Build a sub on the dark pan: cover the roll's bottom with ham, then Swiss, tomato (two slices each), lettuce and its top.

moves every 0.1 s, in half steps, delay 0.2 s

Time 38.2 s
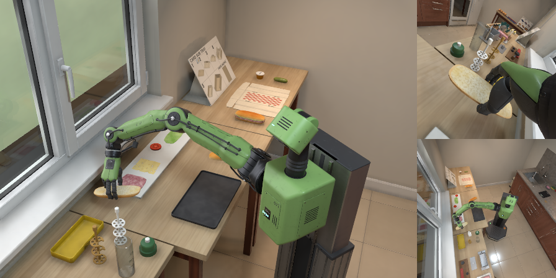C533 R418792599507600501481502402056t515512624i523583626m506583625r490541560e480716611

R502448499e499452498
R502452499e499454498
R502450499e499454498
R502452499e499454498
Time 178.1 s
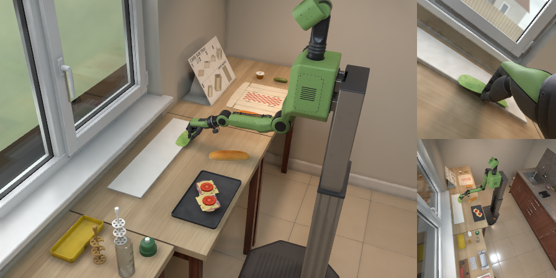C533 R487814732462592511415461534000t514538626i517550625m506544574r490540566e595768696

R483452506m500500497r500501498
R479438508497500497500r500501498
R479428508497500497500
R481422507499500496500
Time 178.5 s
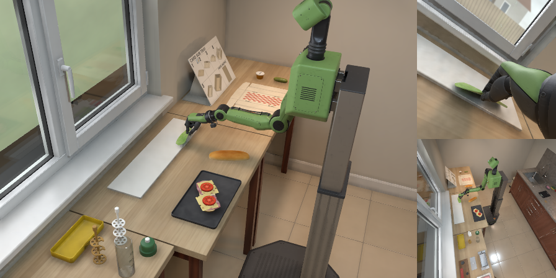C533 R485806733464593510414463535000t514538626i517551625m506544569r490541562e593767697

R489430504
R496442501499500498500
R500468500
R500488500
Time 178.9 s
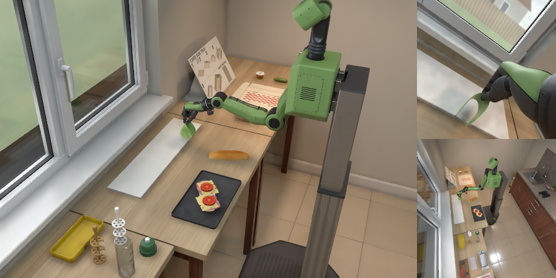C533 R482791734466594509413465535000t514538626i517551625m506544568r490541561e588765699

hold
hold
hold
hold
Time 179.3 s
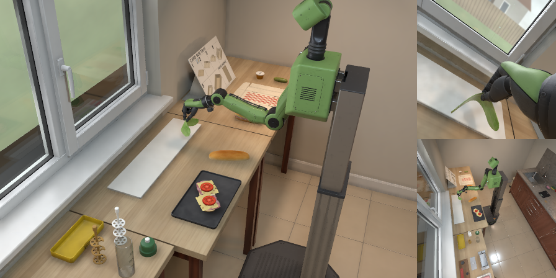C533 R482788734467594509413466535000t514538626i517551625m506544568r490541561e587765699

hold
hold
hold
hold
